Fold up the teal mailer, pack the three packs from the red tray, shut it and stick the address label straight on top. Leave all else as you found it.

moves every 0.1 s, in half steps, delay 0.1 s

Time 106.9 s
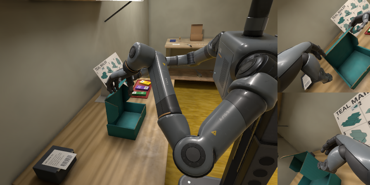C529 R477612479487523404401493512035t517522623i526572625m506575624r485573621e594587518 L483584403495600508583508445062t517492624i527414625m506414624r484414621e535585317

R509500514530486511500t500497500i500502500m500502500r500502500 L482518434511518497500t500503500i500498500m500497500r500498500
R509500511532486510500t500493500i501506500m500506500r500505500 L471530460517514494500t500503500i500497500m500497500r500497500
R510502512533486511500t500497500i500503500m500501500r500501500 L461540483522512491500
R510504509533484511500t500495500i500505500m500503500r500504500 L453550501528510488500t500503500i500497500m500497500r500497500
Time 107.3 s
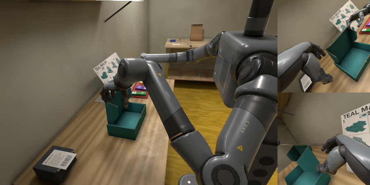C529 R479612482494544411401484498048t516515623i526578625m506581625r485579621e593584520 L478589391499598518576512436068t516495624i527411625m506411624r484411621e546587305

R512506508532484510500t500498500i500502500m500500499r500502500 L448556509530508485500i500497500r500497500
R513504509530484511500t500496500i500503500m500502500r500504500 L445560512530508485500t500504500i500497500m500497500r500497500
R515504511530484511500r500502500 L447558514532506486500m500497500
R513506515530484511500t500497500i500503500m500502500r500503500 L450556513532500486500t500503500i500498500r500498500
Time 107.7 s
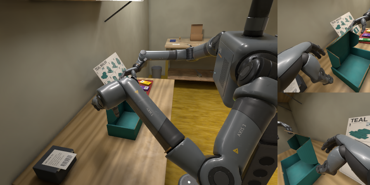C529 R482614484500564423404477482054t516511623i527582625m506583624r484582621e593580522 L467600393512591539573519434074t516499624i528408625m506408624r483408621e548594310

R515508516530484511500m500502500e502478510 L454552512532496486500
R516508521530482511500t501498500i500502500m500502500r500502500 L459548512530490485500
R517510526530482511500t501498500i500502500m500502500r500502500 L465544509529484483500
R518514533527480512500t500498500i500502500m500502500r500502500 L469540507528482485500
